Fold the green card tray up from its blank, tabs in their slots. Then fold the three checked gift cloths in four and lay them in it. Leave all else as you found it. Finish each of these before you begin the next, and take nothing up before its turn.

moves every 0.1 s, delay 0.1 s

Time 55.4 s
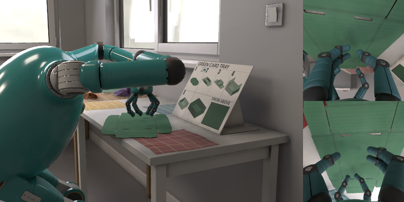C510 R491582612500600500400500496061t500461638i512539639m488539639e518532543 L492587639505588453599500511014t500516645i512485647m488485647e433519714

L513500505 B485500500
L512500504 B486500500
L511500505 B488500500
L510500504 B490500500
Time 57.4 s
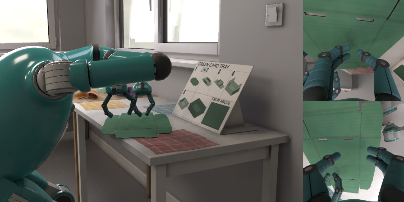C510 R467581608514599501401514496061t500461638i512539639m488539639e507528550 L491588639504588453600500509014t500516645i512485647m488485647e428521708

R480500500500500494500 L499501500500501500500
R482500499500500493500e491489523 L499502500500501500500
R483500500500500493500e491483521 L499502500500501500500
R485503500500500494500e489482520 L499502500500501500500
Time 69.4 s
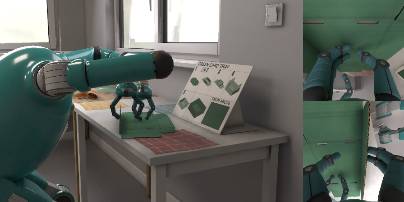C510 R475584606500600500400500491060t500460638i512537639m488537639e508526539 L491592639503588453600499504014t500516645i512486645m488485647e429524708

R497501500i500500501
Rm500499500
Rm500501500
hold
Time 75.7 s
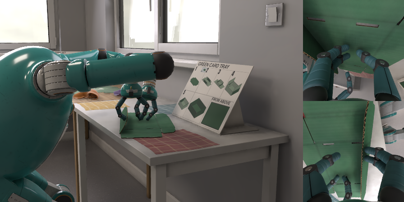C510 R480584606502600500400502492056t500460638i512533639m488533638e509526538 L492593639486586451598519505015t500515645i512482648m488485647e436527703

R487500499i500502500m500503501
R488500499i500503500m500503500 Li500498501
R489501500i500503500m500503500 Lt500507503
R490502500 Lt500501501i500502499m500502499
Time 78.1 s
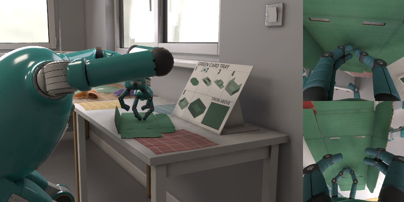C510 R485577609499600500400499491048t500467631i512533633m488530630e508524538 L489592638494588452599510505004t500512645i512491646m488490646e432525706

R500500500t500501499i500499499m500499500 L500500500m500499500
Rt500498500i500500498m500503501 L500502500i500495502
Rt500499500m500502501 L500505500i500495502
L500508500
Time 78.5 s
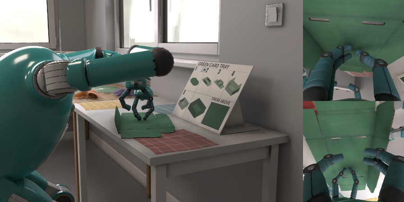C510 R485577609499600500400499491044t500469629i512531631m488529630e508524538 L490592638494588452599510505007t500513645i512488646m488488647e431525706

L500511500
L499512500
L499513500i500496503
L500513501
L500514501
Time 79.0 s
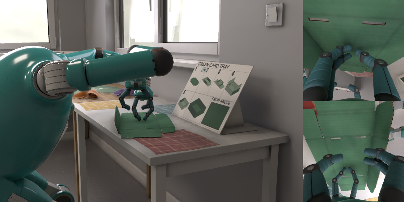C510 R485577609499600500400499491045t500468630i512531631m488530631e508524538 L489593638494588452599510505008t500513645i512488645m488488647e432526706

Li500496504
Li500496505
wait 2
R509501503500500501500 L500509501t500502500i500493505m500498500
R517502505 L499505501500500499500i500492505
R523503505500500502500 L499504500500500498500t500502500
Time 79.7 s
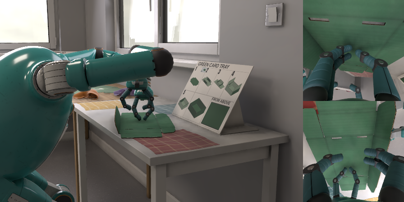C510 R487577609498600500400498491045t500468630i512531631m488530631e508524538 L490592638493588452599510505009t500514645i512488646m488488647e432526706

R524503506 L498504499500500496500i500491504
R526505506499500501500 L497504499500499495500
R527507506499500502500 L495504498500499494500i500491503
R528509506 L494504498501499494500i500490503
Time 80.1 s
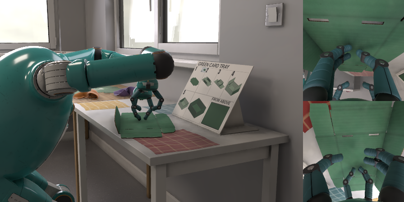C510 R497578612496600499400496491045t500468630i512531631m488530631e509526538 L489592638499588453600504506011t500515645i512488647m488486647e430525707

R528511506500501501500 L493504497501499494500
R526512506500500502500e500506506 L493504497500499493500i500488503
R525513506500500502500e500506507 L493504498500499493500
R524513505500500502500e499506505 L493504498500499494500i500488503
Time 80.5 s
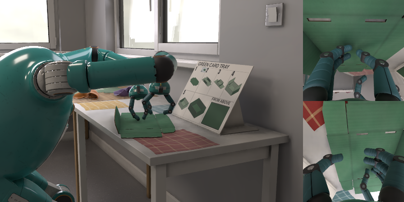C510 R509583614492600499401492491045t500468630i512531631m488530631e509529541 L487592637509588454600493507011t500515645i512488647m488486647e425524710

R522514504 L493504498500499495500i500487503
R519515504500500501500 L494505498500500495500
R516518503500500502500 L494506499501500495500
R514516503 L495507499501500496500i500487504
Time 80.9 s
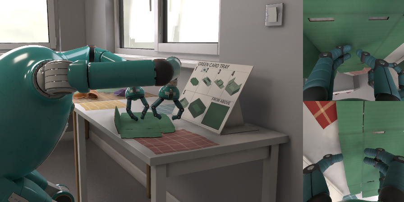C510 R518589616489599498401489492045t500468630i512531631m488530631e508533544 L485592637517587454598485508011t500515645i512488646m488486647e421523712

R511514502500500501500 L495507499500500497500
R506509501 Li500485505
Li500483506
Li500482506
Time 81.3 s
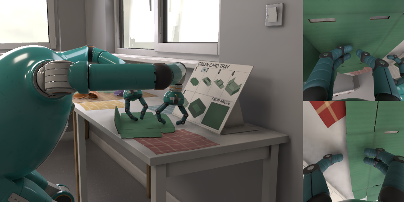C510 R522594617487599498401487491045t500468630i512531631m488530631e508536546 L485592637522587455598480508010t500515645i512490645m488486647e419522713

Li500481506
hold
Li500480506
R499499500 Li500479507
Li500478507
Li500477507
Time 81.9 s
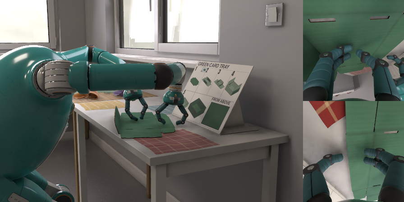C510 R521594617488599499401488491045t500468630i512531631m488530631e508536546 L485592637522587455598480508010t500515645i512490645m488486647e419522713

Li500477507
Li500476506
Li500475506
L497509500
L497511500i500474506
L497513500
L497513500i500473507
L497514500i500472507
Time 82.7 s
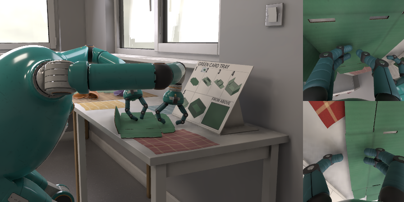C510 R521594617488599499401488491045t500468630i512531631m488530631e508536546 L485592637522586455597479508010t500515645i512490645m488486647e419522713

Li500470507
L498514500
Li500469507
Li500468508
L498515500i500467508
Li500466508
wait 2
R500502500
R499503500 Li500465507
R498504500500501500500
R498504500
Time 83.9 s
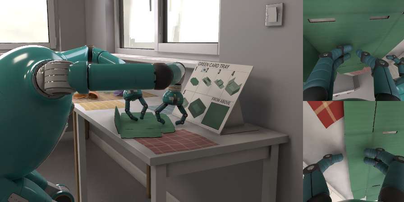C510 R521594617488599499401488491045t500468630i512531631m488530631e508536546 L485592636522587455597479508010t500515645i512489645m488486647e419523713

L497515500i500465507
Li500465507
hold
hold
Li500464507
hold
R501501501
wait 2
R501501500
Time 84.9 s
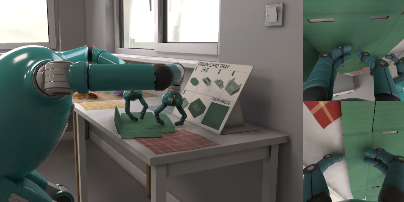C510 R520595616488599499401488492045t500468630i512531631m488530631e508537545 L485592637522586455597479508011t500515645i512489645m488486647e419523713

Li500463507
hold
hold
R501502501
hold
hold
R501501500 Li500462507
R501502500
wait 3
R500502500
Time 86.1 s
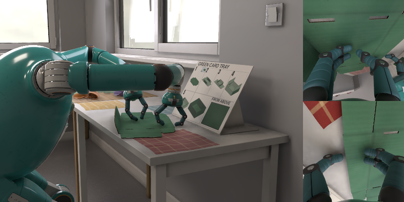C510 R520595616488599499401488492045t500469629i512531631m488530631e508537545 L485592637522586455597479508011t500515645i512489645m488486647e419523713

R498502500
R496501500 Li500461506
R496501500
R497501500
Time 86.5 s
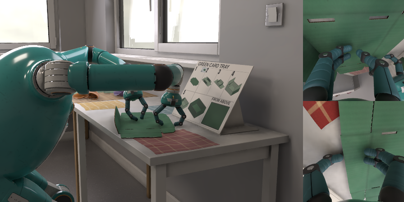C510 R519595616488599499401488492045t500468629i512531631m488530631e508537545 L485592637522586455597479508011t500515645i512488645m488486647e419523713

R498501501
R498501501
Rt500501500
R499501500
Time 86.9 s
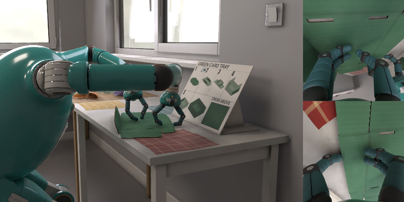C510 R518595616488599499401488492046t500467630i512531631m488530631e508537545 L485592637522586455597479508011t500515645i512488645m488486647e419523713

R498502500t500502500 Li500463507
hold
Rt500503500
hold
Rt500504500
Li500464507
Rt500505499
hold
R498501501t500505499
R498500501t500505499
R497499501t500506499
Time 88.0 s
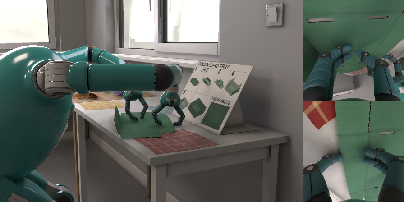C510 R518595616488599499401488492046t500467630i512531631m488530631e508537544 L485592636522586455597479508011t500515645i512488645m488486647e419523713

R497498500 Li500465507
R497498500
R497498501
R497498501t500506498
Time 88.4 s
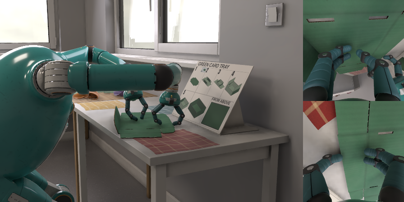C510 R517594616488599499401488492046t500467630i512531631m488530631e508537544 L485592636522586455597479508011t500515645i512488645m488486647e419522713

R497498501t500507498
R497498501 Li500466507
R497499501
hold
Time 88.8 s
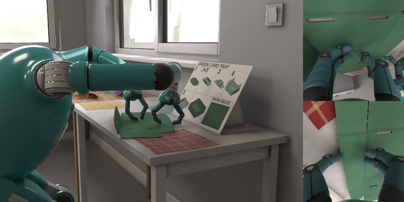C510 R517594616488599499401488493046t500467630i512531631m488530631e508536544 L485592636522586455597479508011t500515645i512488645m488486647e419522713

Rt500508498
hold
R497499501 Li500467507
R496497501
R495496501t500508497
R495495501t500509497
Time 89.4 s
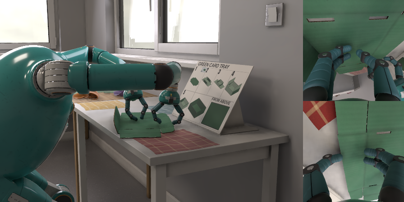C510 R517593616488599499401488493046t500467631i512531631m488530631e508536544 L485592636522587455597479508011t500515645i512488645m488486647e419522713

R495495502 L497514500
R494495502 Li500468508
R494494502t500509497
R494494503501499501500
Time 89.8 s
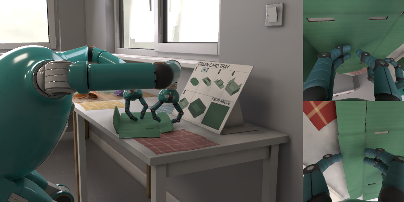C510 R516591615488599499401488493046t500467631i512531631m488530631e508535543 L485592636522587455598480508011t500515645i512487645m488486647e419522713

R495495503t500510497 Li500470507
R495497503
hold
hold
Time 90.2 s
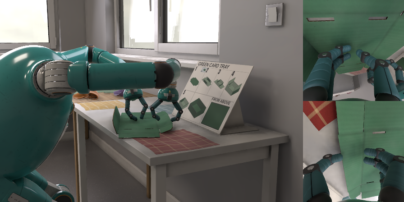C510 R515590615488599499401488493046t500467631i512531631m488530631e508535543 L485592636522587455598480508012t500515645i512487645m488486647e419522713

Li500471507
R495498503
R494496503
R493495503
R492495503t500511496 Li500472508
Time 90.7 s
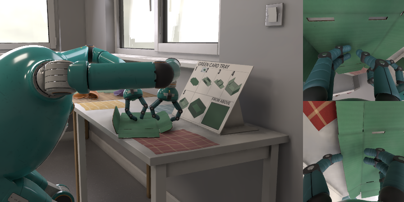C510 R515589615488599499401488493046t500467631i512531631m488530631e508534543 L485592636522587455598480508012t500515645i512487645m488486647e419522713

R492495503
R492496503
R492497503 Li500472507
R492498502t500510497 Li500472507
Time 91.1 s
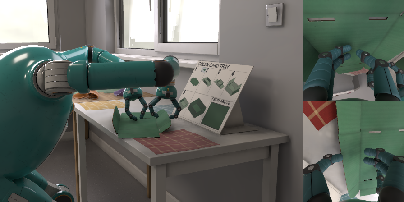C510 R514587615488599499401488493045t500468630i512531631m488530631e508533543 L485592636522587455598480508011t500515645i512487645m488486647e419522713

R493499502 L498514500
hold
hold
Rt500509498
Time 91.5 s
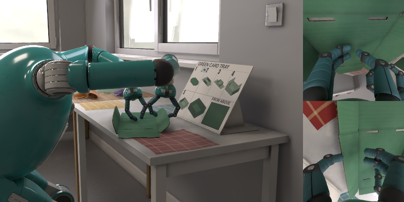C510 R513586615488599499401488493044t500469630i512531631m488530631e509533542 L485592637522587455598480508011t500515645i512487646m488486647e419522713

hold
R495501502
R494499502
R493498502
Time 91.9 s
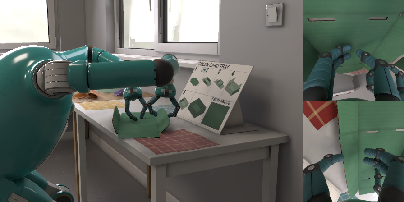C510 R513585615488599499401488493044t500469630i512531631m488530631e509533542 L485592637522587455598480508011t500515645i512487646m488486647e419522713

R492499502t500508499
R492499502
R493499502t500507499
R493499502
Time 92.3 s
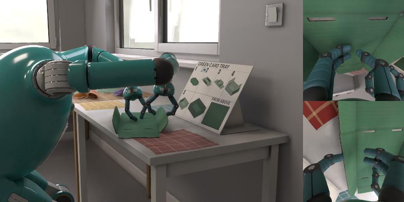C510 R511584615489599499401489493043t500470630i512531631m488530631e509532542 L485592637522587455598480508011t500515645i512487646m488486647e419522713

R493500502t500506499
R494501502t500505499
hold
Rt500504500
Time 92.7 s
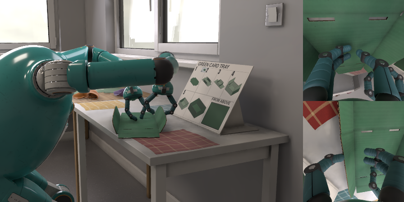C510 R510583615488599499401488493042t500471629i512531631m488530631e509531542 L485592637522587455598480508011t500515645i512487646m488486647e419522713

Rt500503500
hold
R499504502t500502500
R502506503
R503508503t500502501
R504509503t500502501
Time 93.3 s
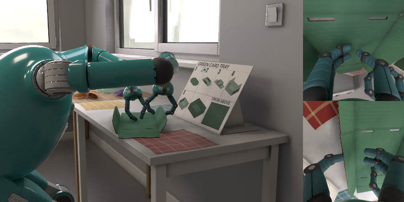C510 R510583615488599499401488493043t500470629i512531631m488530631e508532542 L485592637522587455598480508011t500515645i512487646m488486647e419522713

R504510502499499501500t500502501
R504510502
R505511502
R505512502500499501500t500503500
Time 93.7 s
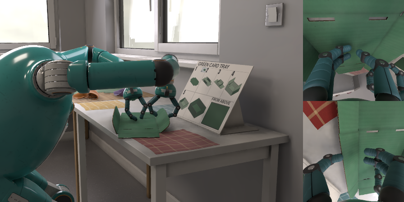C510 R513586615488599499401488493045t500468630i512531631m488530631e508533543 L485592637522587455598480508011t500515645i512487646m488486647e419522713

R505512502
R506511502
R506510502
R506510502
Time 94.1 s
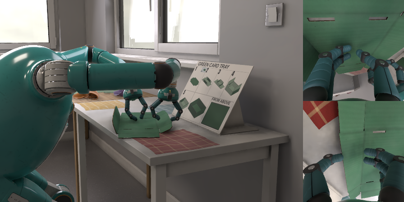C510 R516590616488599499401487492044t500469630i512531631m488530631e508535544 L485592637522587455598480508011t500515645i512487646m488486647e419522713

R505510501t500501500
R503510501
R501508501t500498499
R499506500
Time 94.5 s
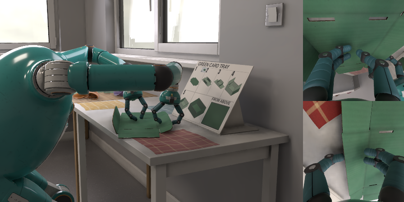C510 R517594616487599499401487492043t500471630i512531631m488530631e508538545 L485592637522587455598480508011t500515645i512487646m488486647e419522713

R499504500
hold
hold
R499500500
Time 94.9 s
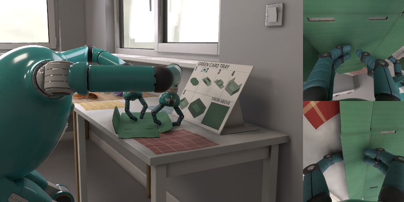C510 R517595616487599499401487492044t500469629i512531631m488530631e508538544 L485592637522587455598480508011t500515645i512487646m488486647e419522713

R496500500 Li500471507
R494499499
R494499499500501500500
R495497499
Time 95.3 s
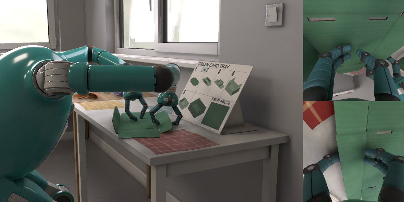C510 R515595616488599499401488492044t500469629i512531631m488530631e508538544 L485592637522587455598480508011t500515645i512487646m488486647e419522713

R496496499
R497493500
R497491501
R496491501501500499500
